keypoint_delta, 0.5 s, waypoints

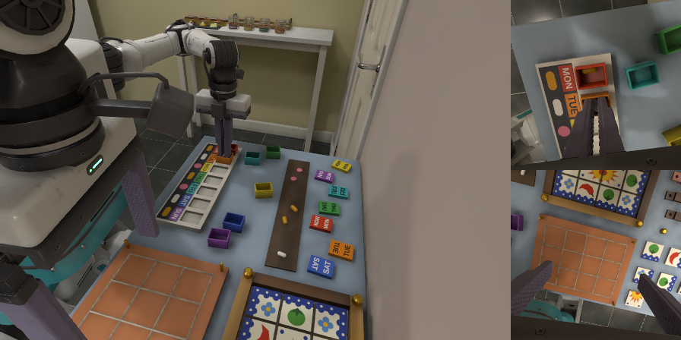R -134 281 169, 0 100 0, -14 0 -99, 128. L -72 464 664, -2 100 -5, 97 0 -25, 8. Base. Camera 504, 2 62 78, 100 -3 0

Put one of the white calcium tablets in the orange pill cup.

R500500500 L497515493500501513509501511 B500500500
